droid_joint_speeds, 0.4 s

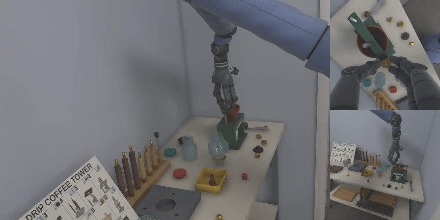R joints 122 21 106 104 55 22 22, 421 -850 987, -1 0 -100, -49 87 0, 17, tips 0 -20 176, 15 19 177, -15 20 178. Torso joints 685. Base. Camera 506 687 1620, 11 -92 -37, -99 -6 -13

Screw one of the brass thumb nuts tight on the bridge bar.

[0.00, 0.00, 0.00, 0.00, 0.00, 0.00, 0.00, 0.83, 0.000, -0.037, 0.009, 0.000, 0.027, 0.006, 0.000, 0.030, 0.006, 0.000, 0.000, 0.000, 0.000]
